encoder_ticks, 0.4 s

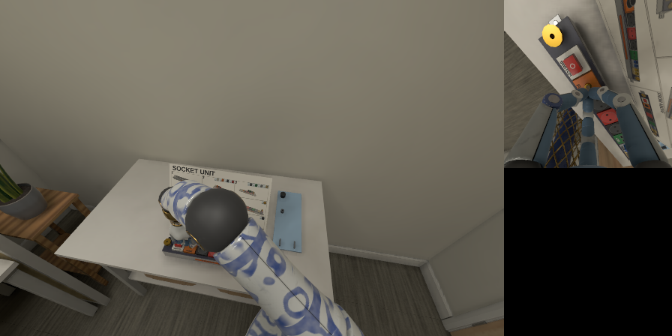R joints -64 49 -10 85 12 47 110, 336 457 92, -3 1 -100, 49 -87 -2, 2, tips 0 -8 146, 8 5 146, -8 5 147. Torso joints 582. Base. Camera 22 165 812, 72 12 -69, 16 -99 0
1316,2601,1938,3019,2188,2588,3302,2,0,-8,146,8,5,146,-8,5,147,582,0,0,2048

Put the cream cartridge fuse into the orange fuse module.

1317,2621,1941,3018,2191,2569,3299,0,0,-2,144,1,1,142,1,1,142,582,0,0,2048
